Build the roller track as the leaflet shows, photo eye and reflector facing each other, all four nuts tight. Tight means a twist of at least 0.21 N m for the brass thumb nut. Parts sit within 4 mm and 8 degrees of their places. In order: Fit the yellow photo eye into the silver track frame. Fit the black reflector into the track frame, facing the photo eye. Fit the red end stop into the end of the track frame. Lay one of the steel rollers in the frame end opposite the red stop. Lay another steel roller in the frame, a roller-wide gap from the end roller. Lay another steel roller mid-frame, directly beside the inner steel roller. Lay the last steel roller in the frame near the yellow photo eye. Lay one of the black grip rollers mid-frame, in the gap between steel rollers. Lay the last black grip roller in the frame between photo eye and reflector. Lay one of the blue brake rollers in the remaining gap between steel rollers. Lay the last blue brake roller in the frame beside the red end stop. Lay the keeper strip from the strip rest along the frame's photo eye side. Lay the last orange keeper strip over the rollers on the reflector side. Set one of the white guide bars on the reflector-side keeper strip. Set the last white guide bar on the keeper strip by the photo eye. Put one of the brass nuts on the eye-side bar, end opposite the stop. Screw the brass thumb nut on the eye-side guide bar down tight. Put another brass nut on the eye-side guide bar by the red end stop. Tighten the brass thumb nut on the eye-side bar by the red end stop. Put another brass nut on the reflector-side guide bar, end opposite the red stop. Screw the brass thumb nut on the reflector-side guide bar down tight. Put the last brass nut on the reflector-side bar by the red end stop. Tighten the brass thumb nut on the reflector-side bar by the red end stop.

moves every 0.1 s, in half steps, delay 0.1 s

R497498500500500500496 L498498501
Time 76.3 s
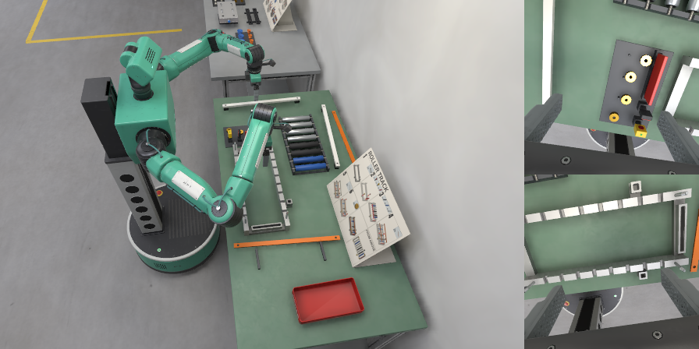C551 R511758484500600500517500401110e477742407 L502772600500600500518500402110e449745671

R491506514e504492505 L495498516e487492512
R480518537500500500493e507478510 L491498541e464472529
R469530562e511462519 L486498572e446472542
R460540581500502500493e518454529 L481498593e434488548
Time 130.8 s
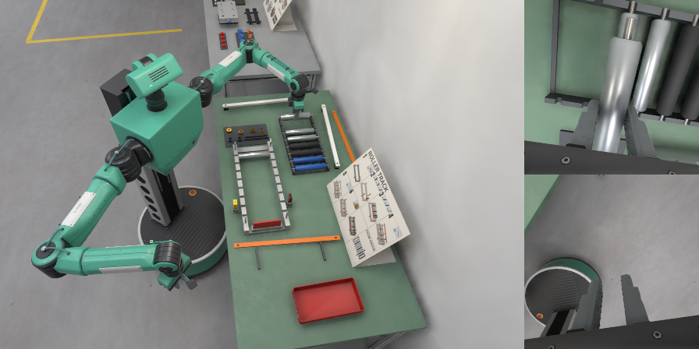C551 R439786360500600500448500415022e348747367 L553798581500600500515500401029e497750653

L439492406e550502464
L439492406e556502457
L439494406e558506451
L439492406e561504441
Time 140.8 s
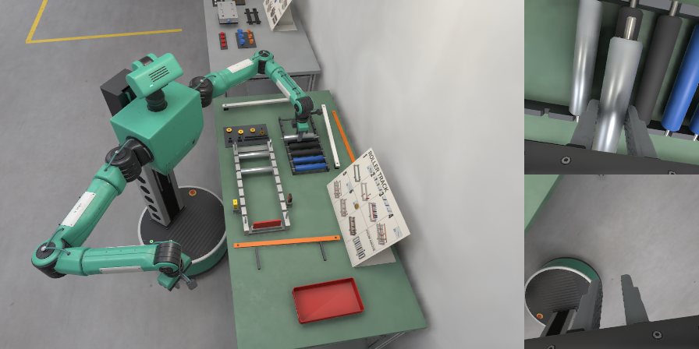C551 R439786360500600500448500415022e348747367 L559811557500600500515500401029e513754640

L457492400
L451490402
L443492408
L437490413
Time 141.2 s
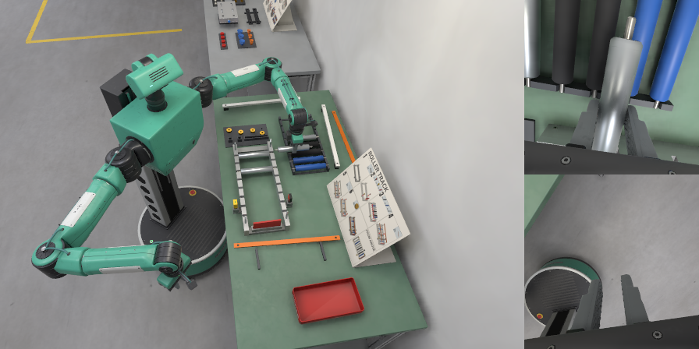C551 R439786360500600500448500415022e348747367 L551809536500600500515500401029e523755627

L429490418
L422490423e532504432
L417492429e530502429
L415492433e528502430
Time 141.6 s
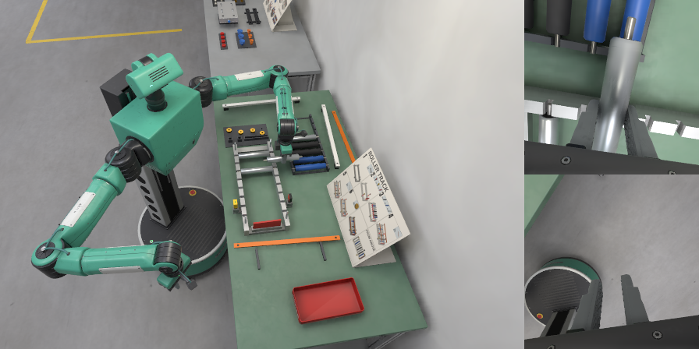C551 R439786360500600500448500415022e348746367 L536808519500600500515500401029e530757613

L413492435e527506421
L417490437e524506421
L432492448e518504430
L450494465
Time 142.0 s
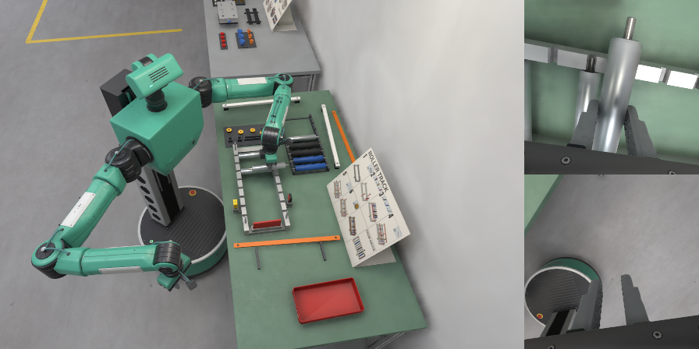C551 R439786360500600500448500415022e348747367 L517807503500600500515500401029e537758594

L473496483
hold
hold
hold
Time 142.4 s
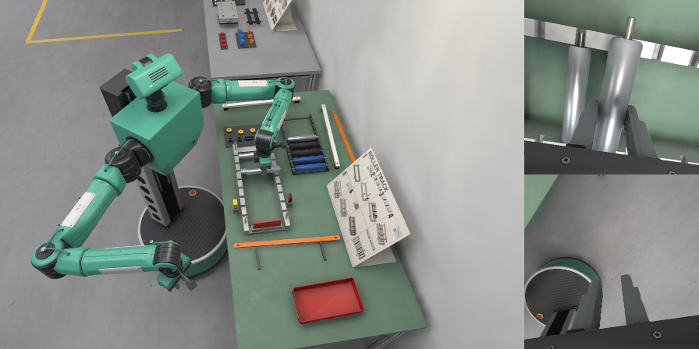C551 R439786360500600500448500415022e348747367 L514807501499600500515500401029e537758590

hold
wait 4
L485512503
L472530503499500498500
L470546500
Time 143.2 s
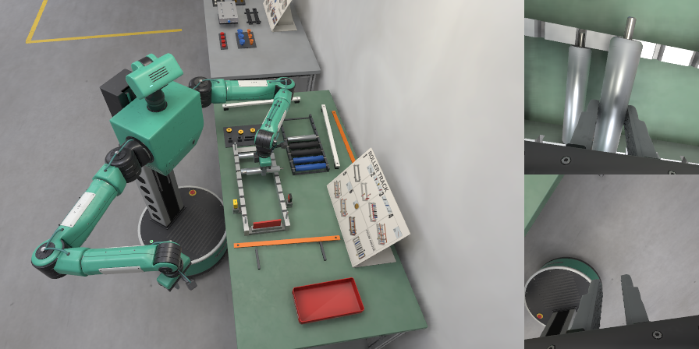C551 R439786360500600500448500415022e348747367 L513808501499600500516500401029e537759590

L479550498
L488542501
L495530504
L500522503
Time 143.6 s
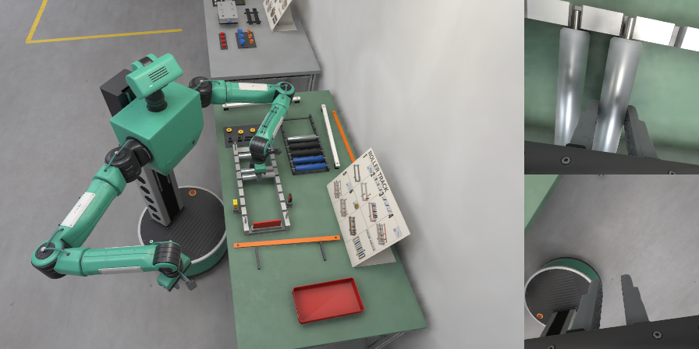C551 R439786360500600500448500415022e348747367 L509818500500600500515500401029e537765589

L500520503
L500512503
hold
hold
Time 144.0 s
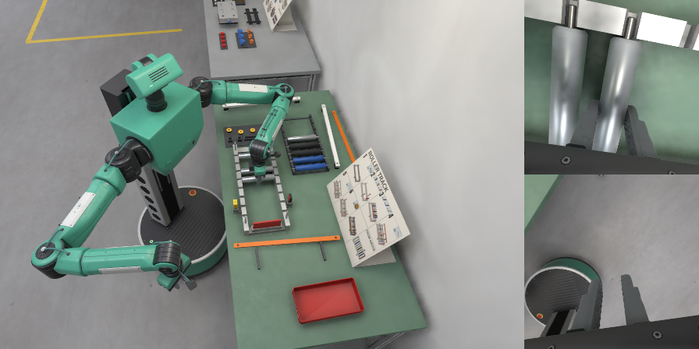C551 R439786360500600500448500415022e348747367 L509822500500600500515500401029e537767589

L498500501500500500515
L498500501500500500510
hold
hold
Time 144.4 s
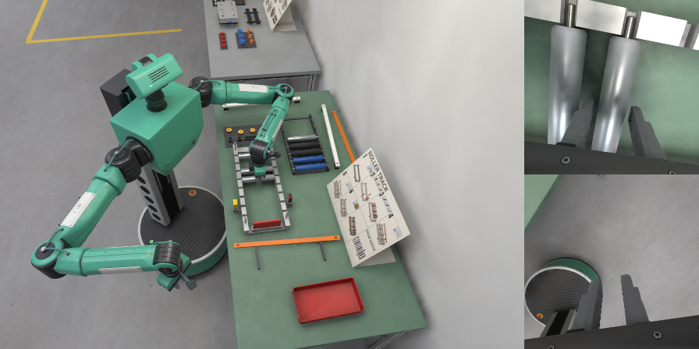C551 R439786360500600500448500415022e348747367 L509822500500600500515500401039e537767589

L500496503
L500478503
L502460506
L510444520e501468519
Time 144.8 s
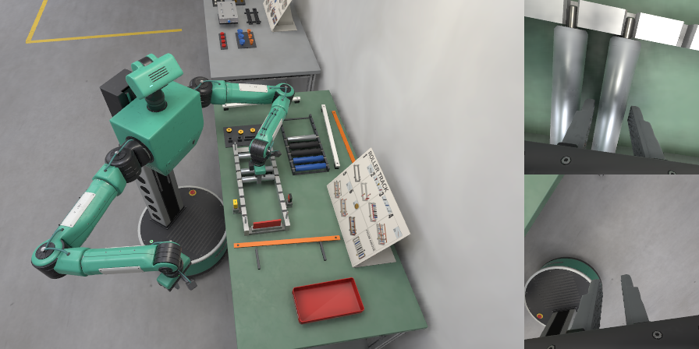C551 R439786360500600500448500415022e348747367 L509820500500600500515500401039e537766589

L521442536e498460541
L540462565
L553486587
L562500599
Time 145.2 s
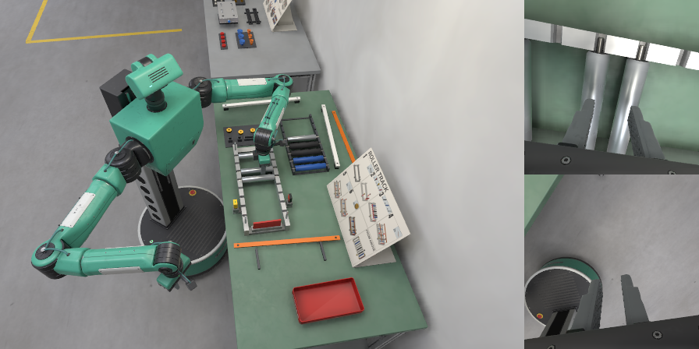C551 R439786360500600500448500415022e348747367 L515811510500600500515500401039e536760598

L562502599
L560500597
L560500597
L562500599e447478583
